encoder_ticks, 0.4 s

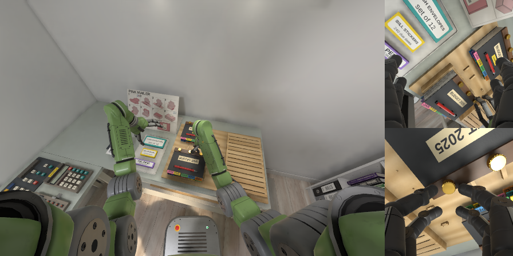R joints -20 5 26 80 120 140 97, 508 -72 122, 8 -8 -99, 68 73 -1, 27, tips 18 -22 146, 18 21 146, -18 18 145, -18 -18 145. L joints 15 3 48 71 144 143 -112, 569 240 235, 24 -28 -93, 59 -72 37, 126, tips 18 74 147, 18 -74 147, -18 -74 147, -18 74 147. Torso joints 798. Base. Camera 110 0 840, 63 -1 -77, -1 -100 0
1825,2109,2345,2963,3410,3644,3146,27,18,-22,146,18,21,146,-18,18,145,-18,-18,145,2216,2084,2592,2857,3689,3680,769,126,18,74,147,18,-74,147,-18,-74,147,-18,74,147,798,0,0,2048

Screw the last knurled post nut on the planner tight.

1837,2074,2399,2938,3528,3565,2577,27,19,-21,146,18,21,146,-18,22,147,-18,-21,146,2216,2084,2592,2857,3689,3680,769,126,18,74,147,18,-74,147,-18,-74,147,-18,74,147,798,0,0,2048
